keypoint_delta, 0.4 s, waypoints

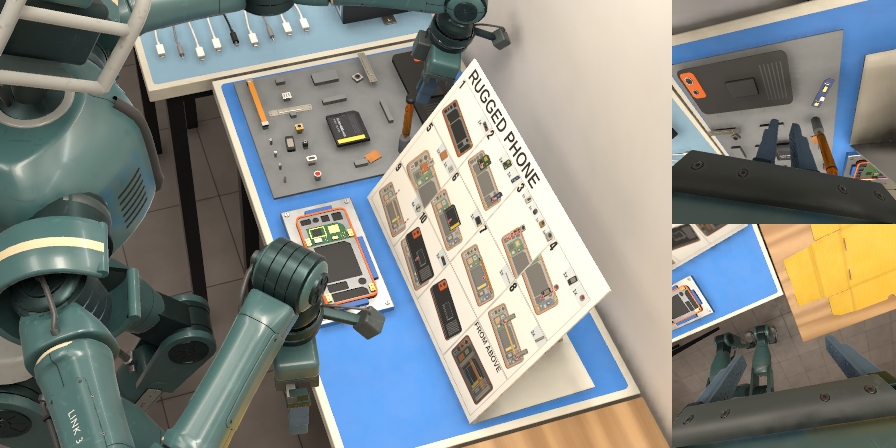R -23 1106 624, 0 100 0, 14 0 -99, 110. L 175 1279 1256, -23 97 2, -10 0 -100, 17. Base. Camera 1360, 2 79 61, 100 -2 0

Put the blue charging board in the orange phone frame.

R500500500500500500500500500 L516501473496499503498499503
